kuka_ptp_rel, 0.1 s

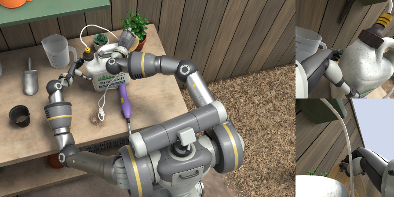R joints 125 -7 -114 67 -154 104 -66, 768 32 307, 74 -44 -52, 35 -41 84, 0, tips 13 34 103, 20 42 105, 5 43 105, -9 36 48, -18 35 43. L joints 58 40 -16 77 100 -59 24, 722 233 154, 0 -94 -34, -100 0 0, 81, tips 13 21 98, 18 -101 96, 3 -99 100, -11 -96 99, -23 -92 83. Torso joints 203. Camera -242 321 1556, 46 -19 -87, -29 -96 6

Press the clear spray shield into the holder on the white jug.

R: PTP_REL {A1 -0.27, A2 -0.47, A3 -0.09, A4 -0.44, A5 0.21, A6 1.04, A7 0.07}
L: PTP_REL {A1 -0.16, A2 0.11, A3 0.28, A4 -0.09, A5 0.46, A6 -0.37, A7 -0.63}
